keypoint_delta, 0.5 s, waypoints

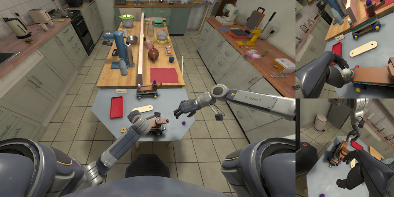R 216 556 264, -1 100 0, -100 -1 -1, 57, tips 15 11 125, 24 82 125, 7 83 125, -10 40 66, -22 39 59. L -65 629 264, 1 100 0, 46 0 -89, 21, tips 15 -26 125, 24 -62 125, 6 -63 126, -10 -43 56, -22 -42 50. Base. Head 0 54. Camera 789, 0 81 58, 100 0 0

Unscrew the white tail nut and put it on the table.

R500500500504500501495500501t500500499i500500500m500499500r500500500l500500500 L501500500467500484529500516t500505500i500492500m500492500r500502507l501502506 B500500500 E500500
